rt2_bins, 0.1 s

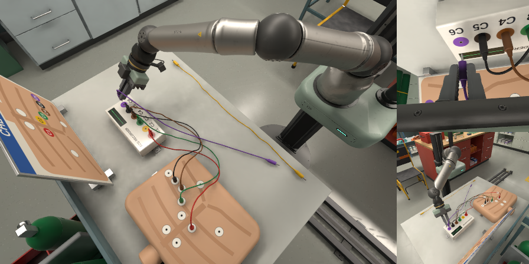R 635 -492 108, 63 -12 -77, 18 98 -1, 11. Camera 766 24 741, -32 -32 -89, -74 67 2

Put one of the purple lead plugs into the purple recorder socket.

0 128 128 125 128 128 128 255
